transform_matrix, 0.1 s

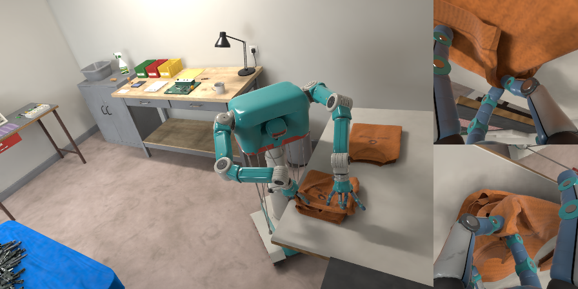R 494 -81 887, -23 34 -91, -39 83 40, 0, tips 0 -10 121, 75 0 122, 0 2 124, -75 0 122. L 652 83 882, 37 -16 -92, -55 76 -35, 0, tips 0 1 122, 76 0 122, 0 -12 122, -83 0 119. Base. Camera 1563 -469 2000, -84 7 -54, 23 94 -23
right matrix: -0.894 -0.388 -0.226 0.494 -0.445 0.830 0.336 -0.081 0.057 0.401 -0.914 0.887; gripper: 0.000; thumb: 0.000 -0.010 0.121; index: 0.075 0.000 0.122; middle: 0.000 0.002 0.124; ring: -0.075 0.000 0.122
left matrix: -0.748 -0.552 0.369 0.652 -0.635 0.756 -0.156 0.083 -0.193 -0.351 -0.916 0.882; gripper: 0.000; thumb: 0.000 0.001 0.122; index: 0.076 0.000 0.122; middle: 0.000 -0.012 0.122; ring: -0.083 0.000 0.119
base: 0.000 0.000 0.000

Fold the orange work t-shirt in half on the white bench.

right matrix: -0.894 -0.388 -0.226 0.496 -0.446 0.827 0.344 -0.083 0.053 0.408 -0.911 0.877; thumb: 0.000 0.015 0.101; index: 0.076 0.000 0.122; middle: 0.000 -0.037 0.082
left matrix: -0.748 -0.552 0.369 0.654 -0.635 0.756 -0.156 0.081 -0.193 -0.351 -0.916 0.873; thumb: 0.000 -0.026 0.098; index: 0.077 0.000 0.122; middle: 0.000 0.026 0.088; ring: -0.085 0.000 0.117
